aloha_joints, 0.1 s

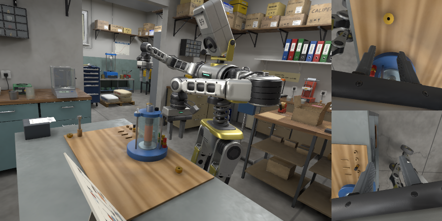R joints 106 70 -87 104 -79 107 -94, 400 -349 1151, 0 0 -100, -76 -65 0, 47. L joints 91 71 -97 127 -93 85 -21, 342 272 1002, -1 0 -100, 97 23 -1, 42. Torso joints 484. Base. Camera 573 960 1301, -25 -93 -26, -97 23 9
[1.588, 1.241, -1.691, 2.209, -1.623, 1.489, -0.374, 0.38, 1.857, 1.221, -1.511, 1.816, -1.386, 1.861, -1.646, 0.42, 0.484, 0.000, 0.000, 0.000]

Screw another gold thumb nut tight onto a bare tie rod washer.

[1.536, 1.345, -1.716, 2.218, -1.681, 1.437, -0.333, 0.38, 1.857, 1.221, -1.511, 1.817, -1.387, 1.862, -1.646, 0.42, 0.484, 0.000, 0.000, 0.000]
